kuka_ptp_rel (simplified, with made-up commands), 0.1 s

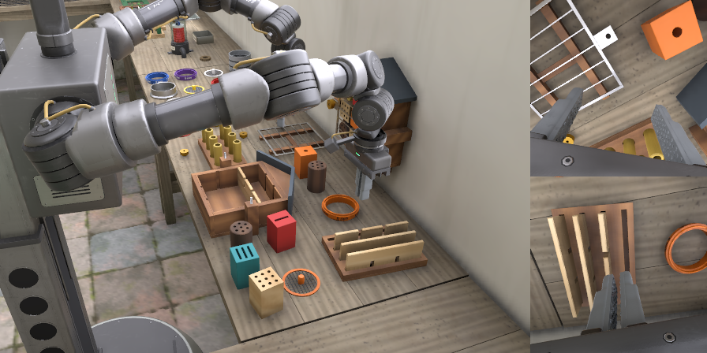R joints 107 8 -123 58 -72 30 131, 656 -177 957, 0 0 -100, -17 99 0, 6. L joints 112 24 -125 84 -66 23 110, 599 263 948, 0 0 -100, -61 -79 0, 76. Torso joints 701. Base. Camera 231 -1013 1585, 19 82 -54, 97 -23 0

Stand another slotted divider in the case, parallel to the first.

R: PTP_REL {A1 -0.80, A2 -0.89, A3 -1.07, A4 -3.41, A5 -0.16, A6 1.17, A7 -0.23}
R: GRIP(23.0)
